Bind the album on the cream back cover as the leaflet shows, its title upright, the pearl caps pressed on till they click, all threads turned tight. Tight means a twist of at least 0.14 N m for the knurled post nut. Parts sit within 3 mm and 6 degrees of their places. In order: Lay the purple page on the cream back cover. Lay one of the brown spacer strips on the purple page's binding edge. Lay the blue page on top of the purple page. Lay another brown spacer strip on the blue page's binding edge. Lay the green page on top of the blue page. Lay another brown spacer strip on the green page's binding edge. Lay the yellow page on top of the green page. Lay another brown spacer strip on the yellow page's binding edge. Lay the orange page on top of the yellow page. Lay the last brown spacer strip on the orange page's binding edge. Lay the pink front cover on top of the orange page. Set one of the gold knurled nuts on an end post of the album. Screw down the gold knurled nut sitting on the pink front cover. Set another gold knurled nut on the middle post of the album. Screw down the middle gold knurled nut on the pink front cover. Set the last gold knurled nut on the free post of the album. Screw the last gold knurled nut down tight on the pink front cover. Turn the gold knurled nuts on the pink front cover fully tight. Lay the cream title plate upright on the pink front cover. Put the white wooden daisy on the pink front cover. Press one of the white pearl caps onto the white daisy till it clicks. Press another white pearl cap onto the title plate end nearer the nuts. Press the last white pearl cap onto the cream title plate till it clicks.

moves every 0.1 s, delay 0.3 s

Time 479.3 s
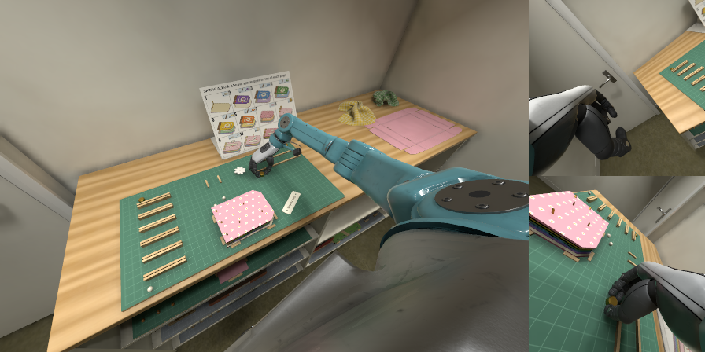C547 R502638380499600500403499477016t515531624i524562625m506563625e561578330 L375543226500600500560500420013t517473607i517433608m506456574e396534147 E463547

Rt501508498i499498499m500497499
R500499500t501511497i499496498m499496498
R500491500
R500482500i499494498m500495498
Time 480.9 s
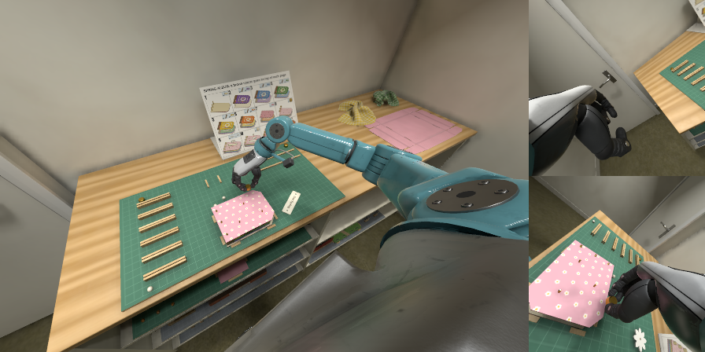C547 R490623347500600501403501475012t516533624i524560625m507561625e577578326 L375542226500600500560500420013t517473607i517433608m506456574e396534147 E463547

R494500485500463500500
R495500486500463500500
R495499487500463500500
R495499487500463499500
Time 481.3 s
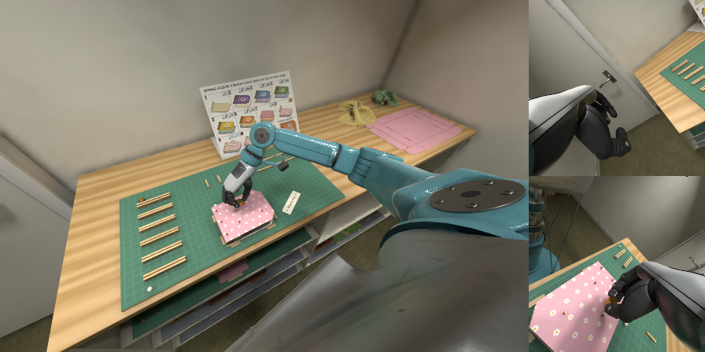C547 R485623334499600500423499436012t516533624i524560625m507561625e567580327 L375542226500600500560500420013t517473607i517433608m506456574e396534147 E463547

R495500486500463499500i500495499
R494500486500463500500e466492502
R494500486500463500500e469485505
R494500486500464500500e470478507
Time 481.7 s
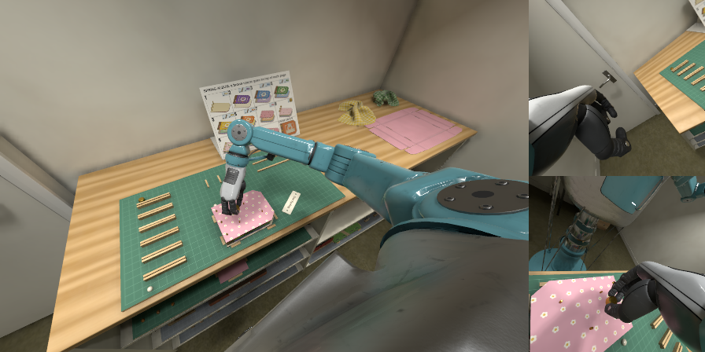C547 R483622328500600500469499405012t516533624i524560625m507561625e553580329 L375542226500600500560500420013t517473607i517433608m506456574e396534147 E463547

R495500486500464500500e470476506
R495499487501463500500e470475503
R495500486501463500500e470475501
R495500486500464500500e470474499
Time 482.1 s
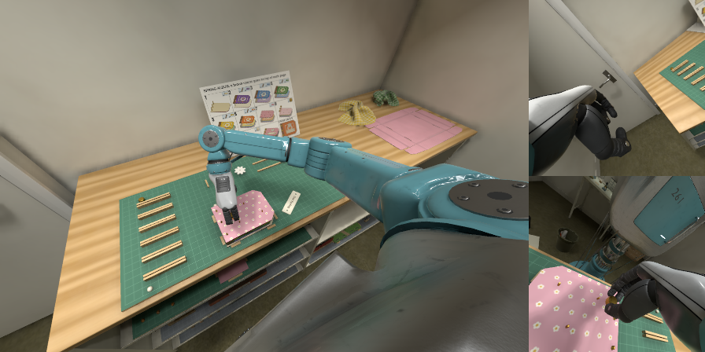C547 R480623322500600499523499403012t516533624i525560625m507561625e539574331 L375542226500600500560500420013t517473607i517433608m506456574e396534147 E463547

R495503487500464500500e470474497
R495506488500464500500e471478494
R496509490500469500500e477488492
R497510493500476500500
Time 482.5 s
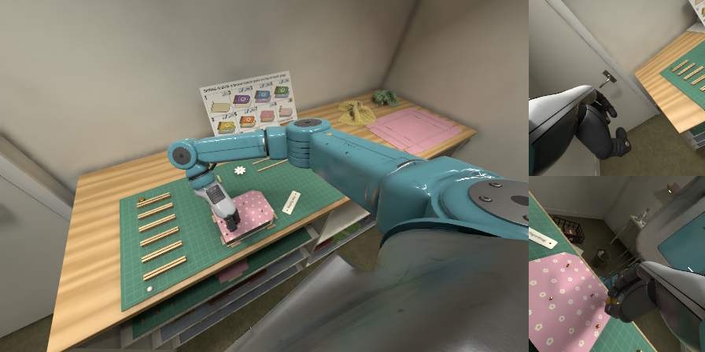C547 R478623316500600500570500429012t516533624i525560625m507561625e527563332 L375542226500600500560500420013t517473607i517433608m506456574e396534147 E463547

R499507496500486500500
hold
hold
hold
